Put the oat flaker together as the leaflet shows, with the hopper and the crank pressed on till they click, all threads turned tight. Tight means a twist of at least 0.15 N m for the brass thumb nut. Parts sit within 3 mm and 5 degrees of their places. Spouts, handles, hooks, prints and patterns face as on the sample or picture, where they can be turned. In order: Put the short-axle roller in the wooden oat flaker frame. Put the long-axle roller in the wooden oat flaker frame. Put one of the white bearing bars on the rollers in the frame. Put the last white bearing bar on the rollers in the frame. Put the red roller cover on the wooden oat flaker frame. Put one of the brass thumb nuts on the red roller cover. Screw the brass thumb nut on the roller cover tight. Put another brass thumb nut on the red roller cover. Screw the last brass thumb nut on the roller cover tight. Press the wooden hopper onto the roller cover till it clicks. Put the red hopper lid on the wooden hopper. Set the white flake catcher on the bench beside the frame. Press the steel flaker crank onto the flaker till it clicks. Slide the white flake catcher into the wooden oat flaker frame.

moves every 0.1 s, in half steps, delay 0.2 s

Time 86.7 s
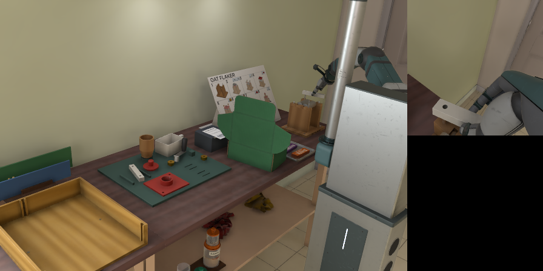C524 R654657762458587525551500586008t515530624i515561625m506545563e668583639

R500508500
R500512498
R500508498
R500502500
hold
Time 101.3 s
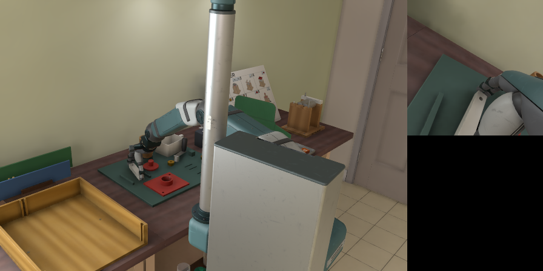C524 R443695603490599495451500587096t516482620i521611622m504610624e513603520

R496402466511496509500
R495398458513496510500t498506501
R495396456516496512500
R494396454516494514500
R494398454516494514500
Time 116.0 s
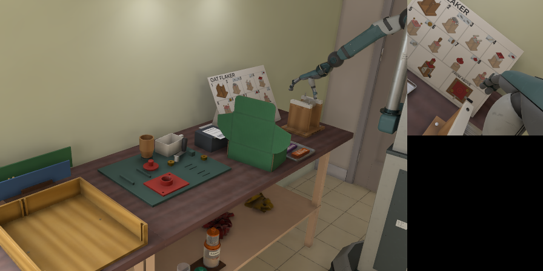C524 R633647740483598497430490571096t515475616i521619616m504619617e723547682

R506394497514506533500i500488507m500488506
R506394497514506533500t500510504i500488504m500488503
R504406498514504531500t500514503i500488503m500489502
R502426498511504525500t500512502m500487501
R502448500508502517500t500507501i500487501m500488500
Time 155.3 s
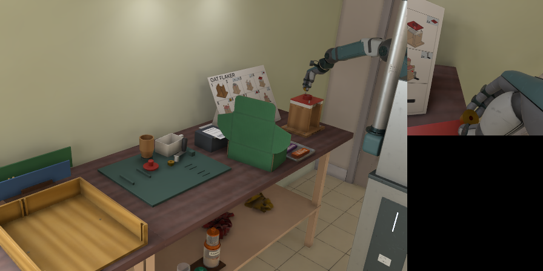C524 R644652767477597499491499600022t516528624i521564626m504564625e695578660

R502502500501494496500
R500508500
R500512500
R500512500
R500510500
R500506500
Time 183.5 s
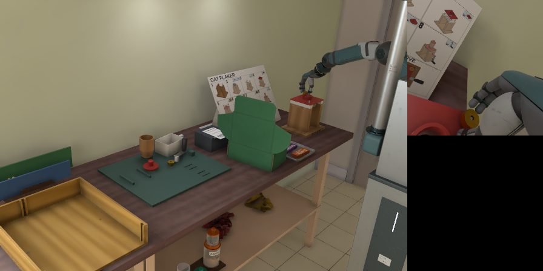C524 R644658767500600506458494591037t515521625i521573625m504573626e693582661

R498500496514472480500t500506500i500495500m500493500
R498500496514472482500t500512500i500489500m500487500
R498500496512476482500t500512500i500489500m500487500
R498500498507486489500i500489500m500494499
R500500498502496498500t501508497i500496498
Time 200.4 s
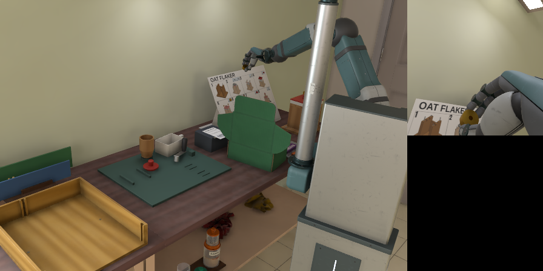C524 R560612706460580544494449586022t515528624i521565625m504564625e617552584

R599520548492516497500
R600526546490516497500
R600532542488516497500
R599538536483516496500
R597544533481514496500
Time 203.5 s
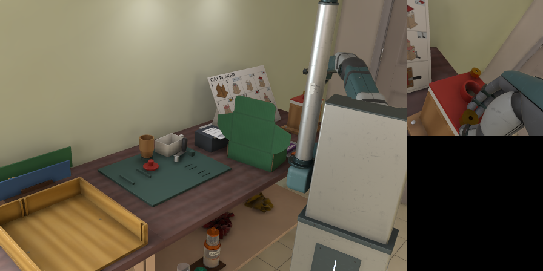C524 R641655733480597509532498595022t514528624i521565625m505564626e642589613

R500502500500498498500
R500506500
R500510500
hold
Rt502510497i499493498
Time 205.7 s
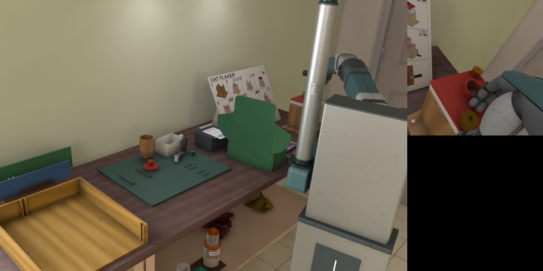C524 R641656733480598509532498595044t515517624i521576626m505576626e642590613

R494496503532500498500
R489494507532498498500
R490496515530498498500
R494496519528500499500
R499498522518500500500t500501500
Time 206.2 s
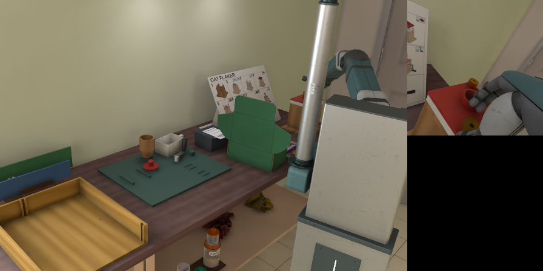C524 R640655735481593532530475592044t515517624i521576626m505577626e641582610

R503500528
R512500529t498504500
R521502524500502500500t497505500
R528502515500504500500t496504500
R531502504500504500500t494502500
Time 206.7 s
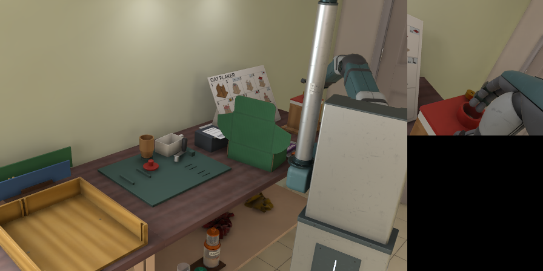C524 R640654742482589542531465589045t519516625i521576626m505577626e641586612

R527502493500504500500t493499500
R522502485
R515502478t496496500
R509502473500502500500t498495500
R496500470500500500500t500494500
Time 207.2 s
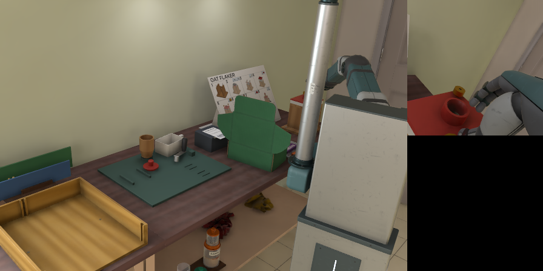C524 R648655742483589542534465587039t513522624i521576626m505577626e644587612

R487498473t501495500
R480500482498498500500t502495500
R472500489498496500500t504497500
R470500500500496500500t505498500
R473500511500496500500t506500501
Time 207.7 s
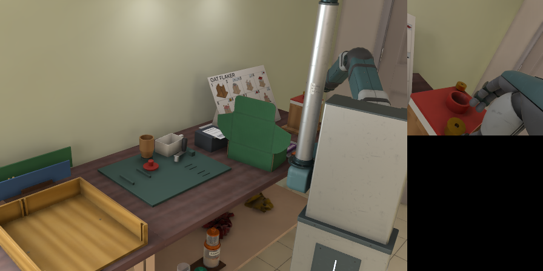C524 R645655735483589542533465588045t510516624i521576626m505577626e643579609

R480500521t505502501
R489500526500498500500t503504500
R499500528t502506500
R508500529t500507500
R517500524502502500500t498507500
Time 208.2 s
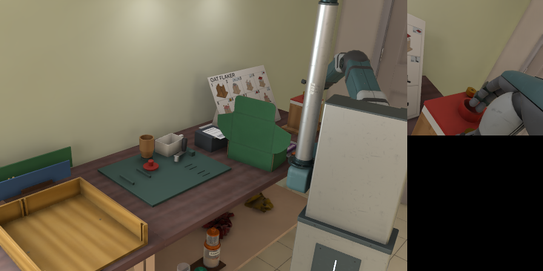C524 R640655739482589541530465589048t518513625i521576626m505577626e641582610

R526500517502504500500t496506499
R531500504500504500500t494504499
R530502494500504500500t494501499
R522502485t494498500
R515502478500502500500t496496500
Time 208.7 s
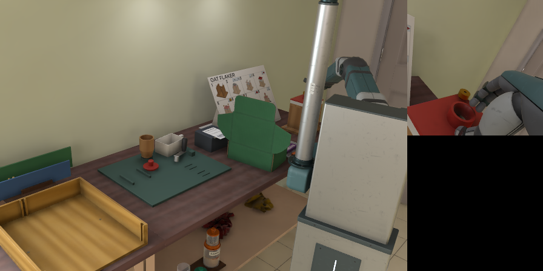C524 R645654743483589542533465588038t518523624i521576626m505577626e643589613

R509500473t497494501
R501500472t498494501
R489500475t500493501
R479500478500498500500
R472500487500496500500t503495500
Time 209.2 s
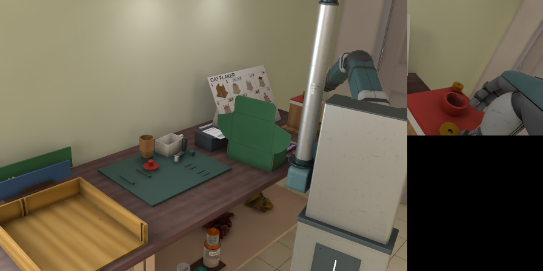C524 R648655737483589542534465587041t512520624i521576626m505577626e644582610

R469500498500496500500t505496500
R471502510498496500500
R478502519t505502500
R489500526500498500500t504503500
R497498529t503505500
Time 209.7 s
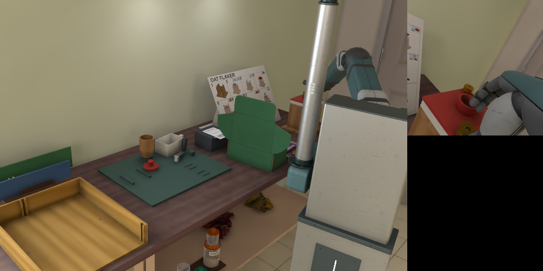C524 R641655736482589541531465589049t514512624i521576626m505577626e641579609

R506500530t501506500
R515500524502502500500t499507500
R524500517502504500500t497507500
R529500509t495506500
R530502498500504500500t493504500
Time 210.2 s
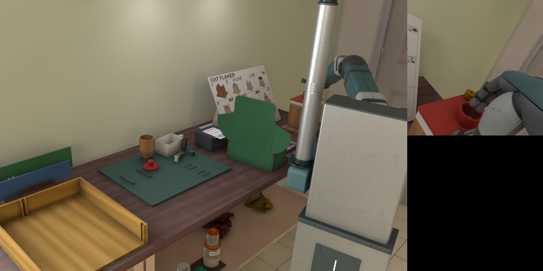C524 R641655743482589542531465588046t521515624i521576626m505577626e641587612

R527504489500504500500t493500500
R518502480t494498500
R511500472t496496500
R501500472t498495500
R491500473t500496500
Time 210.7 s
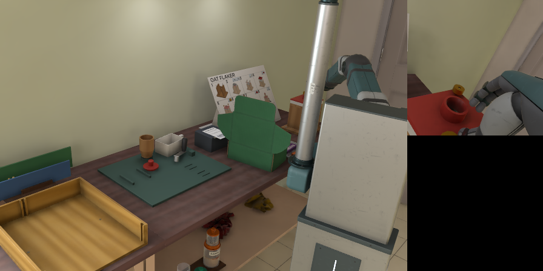C524 R648655741483589542534465587039t513523624i521576626m505577626e644586612

R481500478500498500500t502496500
R474498485500496500500
R469498496t505495501
R466500506498496500500t508494501
R470500516498496500500t512494502
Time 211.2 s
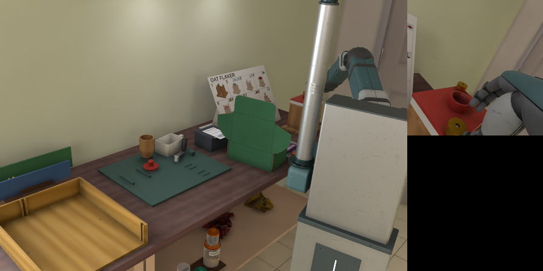C524 R645655735483589543532464588040t507521623i521576626m505577626e643579608

R475502525t517496502
R482504532t521500502
R490508535t525506502
R502510536t529512503
R512510535504504503500t533519502
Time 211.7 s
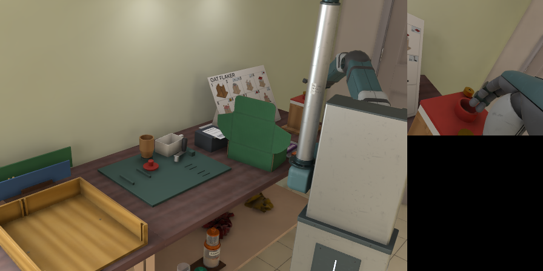C524 R641654739483590540529466589059t497503621i521576626m505577626e641584611

R520512530506506503500t536525501
R527514521506506503500t537532500
R528514513506506503500t535537498
R525512505506506503500t531542495
R520510498t527545493
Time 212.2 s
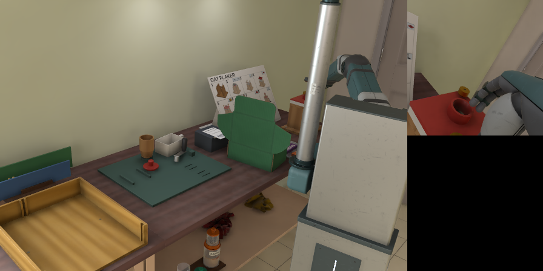C524 R645653740483591539531467589065t508496623i521576626m505577626e642586612

R513508492t523544491
R505504491t520542491
R495500495506502503500t517539490
R486496500
R479492507504500503500t515530491
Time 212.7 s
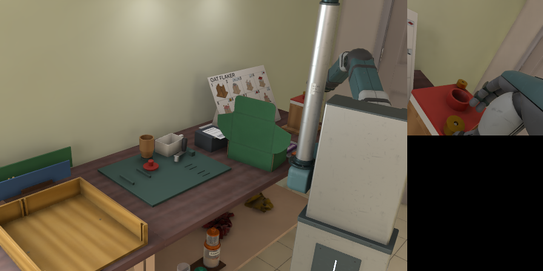C524 R646656734483590540532466589043t520518623i521576626m505577626e643579609

R483492512504500501500t516526492
Rt518523493
R500496514t512522494
R510504503t494490504
Rt484477507
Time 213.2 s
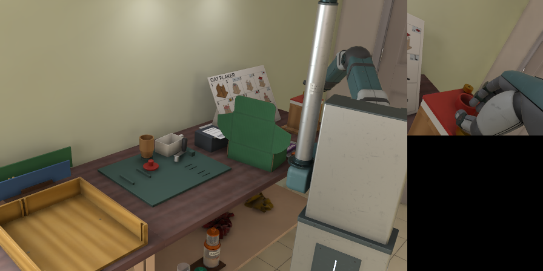C524 R641655735483589542531465588019t533542618i521576626m505577626e641578608

R502498502t483477506
R491502509500498500500t490483503
R484508514t489484502
R485512522498498500500t490484502
R489516528t491484501
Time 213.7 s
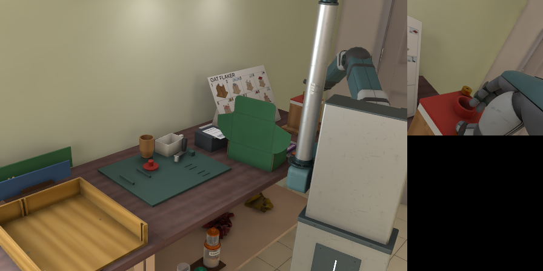C524 R641653736482589542531464588034t520527623i521576626m505577626e642579609

R500520530t495486501
R512526531
R521530526500502500500t500494501
R526532519502504500500t499500501
R531534508t498506500
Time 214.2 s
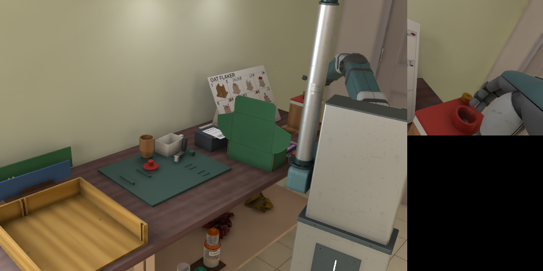C524 R642651742482589541532466589055t514506624i521576626m505577626e642586612

R530534498504502498500t495511500
R527532489504502498500t490514500
R522528483t488515500
R513526478t486513499
R507522475t481510499
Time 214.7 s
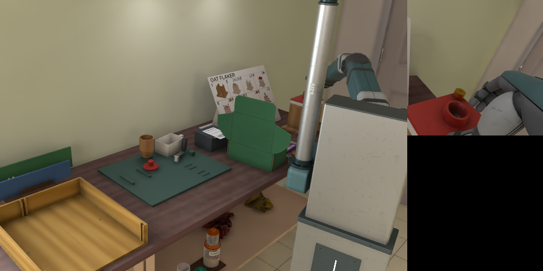C524 R646652740482589541535467588050t527511625i521576626m505577626e643585611

R495518478t480507499
R486512484501496496500t480501499
R479510493500494496500t478496499
R477510497t479491499
R481508494500496498500t482487500
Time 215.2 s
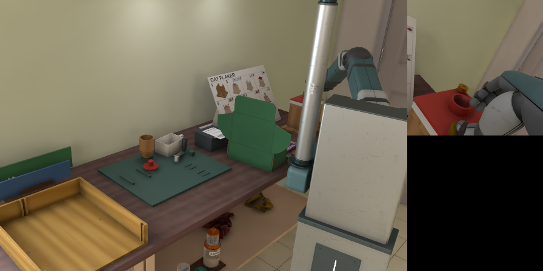C524 R643654736482589542533465588030t517531623i521576626m505577626e642579608

R487510490496498499500t486483500
R498512486488498499500t489479501
R504514483479498496500t491476501
R503514490480490486500t493473502
R500518496485484478500t495473502
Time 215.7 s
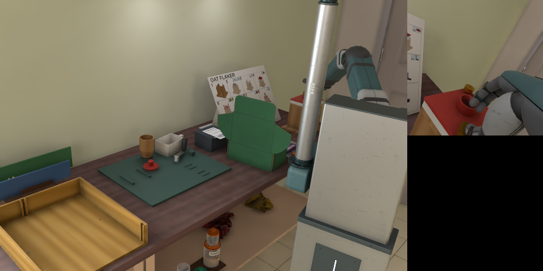C524 R641654734482591538531469590030t507531621i521576626m505577626e641578608

R494506503491480475500t509496502
R494500501491480475500t513507502
R496500500489478477500t511511501
R496504500489478477500t506507500
R496504500491478477500
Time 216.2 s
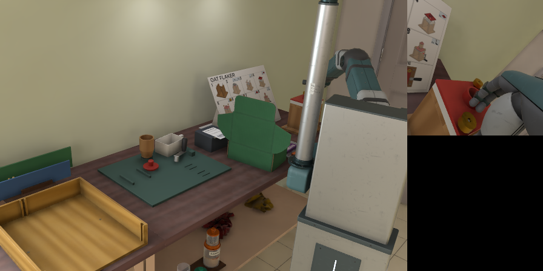C524 R641656733498597523508477597047t513514625i521576626m505577626e641581610

R496502500491478477500
R498502500491478477500
R498504500491476477500
R496504500491476479500
R496504500492478481500
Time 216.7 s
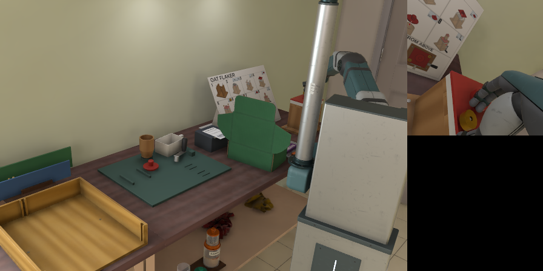C524 R641657733514598516485486598044t515517625i521576626m505577626e640585611

R498504500492484487500
R500502500495490493500
R500500498
hold
hold
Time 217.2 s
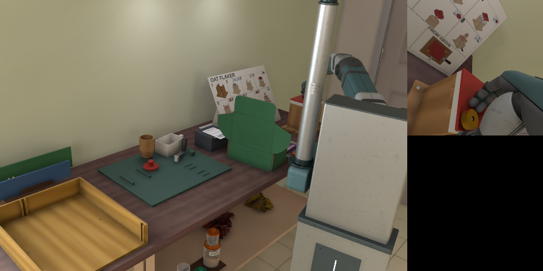C524 R640658732525596513469495595044t515517625i521576626m505577626e639589613

R500500500500500500500
Rt500508500i501491500m500491500
Rt500512500i501487500m500487500
Rt500512500i500487500m500487500
Rt500512500i500488500m500487500
Rt500505499i500497499m500498499
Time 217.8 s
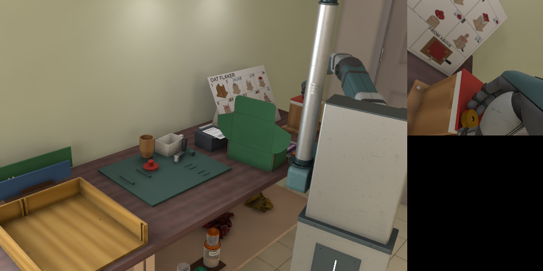C524 R640658732525596513469495595027t515525625i522567626m505567626e639589613

Rt502517494i499488495m500494496
Rt504532486i498479490m500489493
Rt505539481i498474488m500485493
R502500500500504502500t505538482
R504498501499512510500t506538482i498474489m501485494
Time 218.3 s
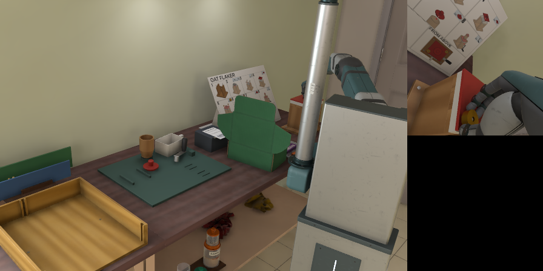C524 R640658732525596513469495595019t514529624i522563625m504564625e639589613

R504498503498522518500m501484493
R504498503496526521500
R510498503496526521500
R514498502498526520500
R514496500499528522500
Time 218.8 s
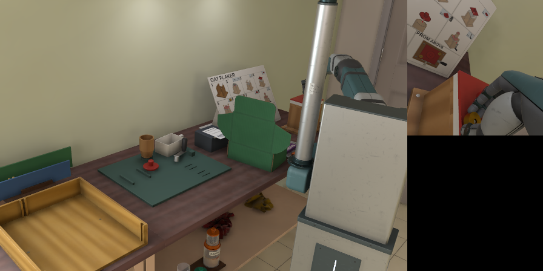C524 R639658733513599508484494599018t512529624i517561624m502564625e639591613

R516496500501528522500
R516498500503528522500
R516496498505528522500t511539482i502478490
R518498498505528522500
R516498498505528522500
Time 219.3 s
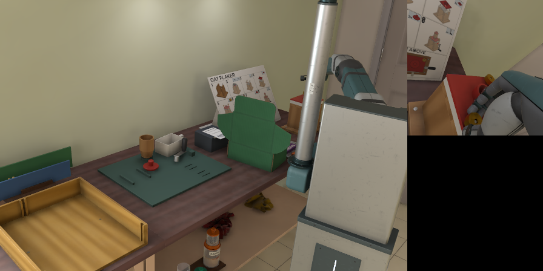C524 R639658733494600508512493599017t510529624i520559624m503565625e640590613

R512498499505526522500t510539481i493484492
R510496499505526522500
R508496499505524522500t511538482i492482491m502483493
R512496499504518516500
R516498498503512510500t516537483m503479492
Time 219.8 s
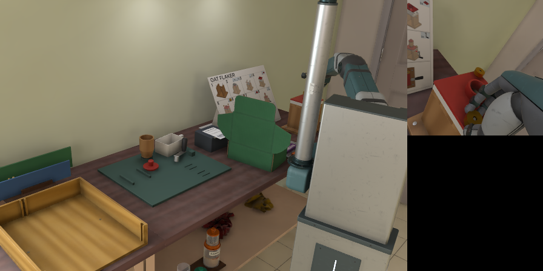C524 R639658733477596515535494593017t508531623i520559625m502567626e641586612

R520498496501508506500t511536483i503477489m501482493
R519496492t500529485i502478490m500481493
Rt497516491i502479490m500484494
hold
R512496486t497515492i499481490
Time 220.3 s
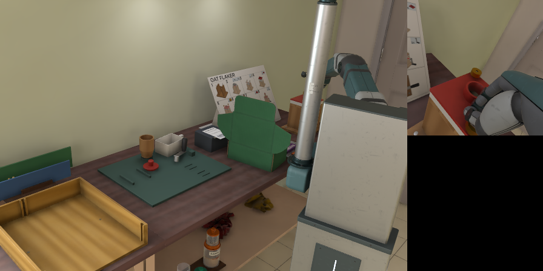C524 R640658735474595517540494591000t525550618i521554623m503561625e641587612

Rt494502499i499491496m501493497
Rt490482505i500508500m500505499
Rt489470506i501517501m500511499
Rt489470507i501517501m500511499
Rt488471506i501513501m500508500
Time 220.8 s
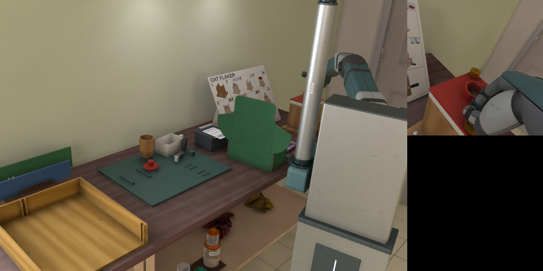C524 R640657734474595517540494591000t525549618i520559624m504565626e641586612

R505510493t486470505i500504500m500503500
Rt486476502
R498502500t496494500i500499500m500499500
Rt501505500
Rt503508500
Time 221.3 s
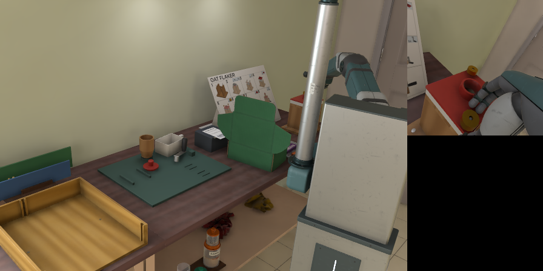C524 R641658733474595517541495591047t511512624i521573625m504574625e642586611

Rt503506500
hold
R502500500t501502500
hold
R504500500
hold
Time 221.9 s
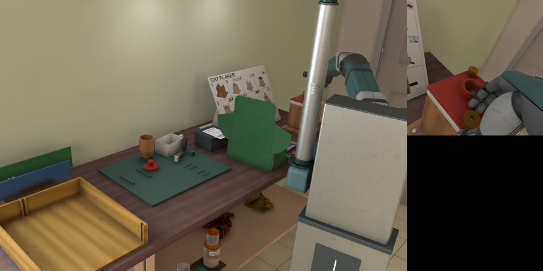C524 R641657733474595517541495591038t515520624i521573625m504573625e642586611

R502500500
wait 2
R500500500499490490500
R498500500496478480500
R496500500495474478500
R496500502495474478500
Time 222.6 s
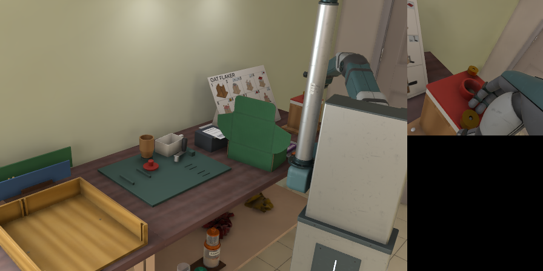C524 R641658733478596515535494593037t515521624i521573625m504573625e642587612

R496498502495474478500
R496500500495474478500
R496500500497474478500
R496500500497474478500
R496500499497474478500
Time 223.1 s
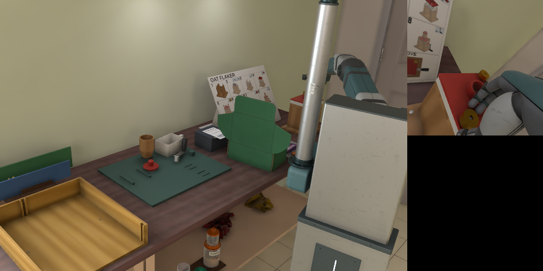C524 R641658733494600508513493599037t515521624i521573625m504573625e641590613

R494502499499474478500
R494502499501474478500
R496502499503474477500t500506500i500495500m500495500
R496500499503474477500t500512500i500488500m500489500
R496500497504476479500t500512500i500488500m500489500
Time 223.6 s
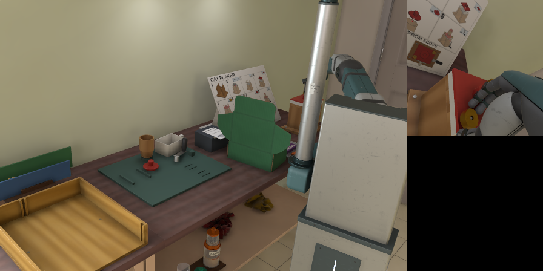C524 R641658733513599508486494599037t515521624i521573625m504572625e640591614

R498500498503486488500t500511500i500489500m500489500
R500500500500498498500t501510497i499495498m500500499
R502500500499510508500t502525490i499486494m501495496
R504500501498520516500t504538481i499477489m501491494
R504498501496524521500i499476489m501489494
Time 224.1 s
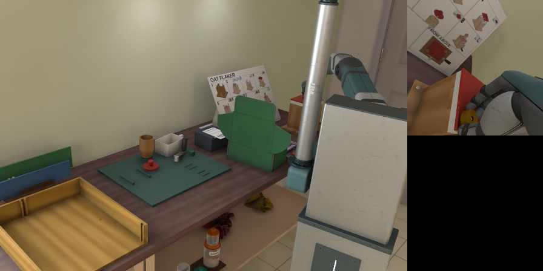C524 R640658733524596513470495595022t516528625i521565626m504564626e639589613

R504498503496526521500t505539482i498474489m500486495
R504498503496526521500m500486495
R504496503498526520500t507539481
R504498501501526522500
R504496500505526522500
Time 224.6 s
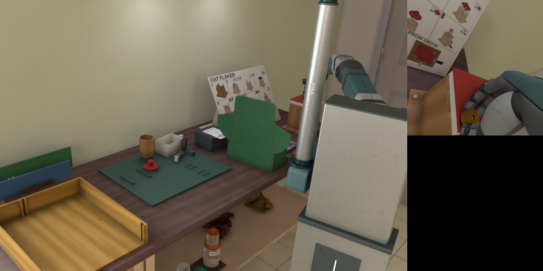C524 R641658733507600506494495600018t512529624i525561625m504563624e640592614

R504496501505526522500t511539481
R506496501505526522500
R506496501505526522500t514539481
R506496501505526522500
R506496501507526521500t516539481i493477489m501486494
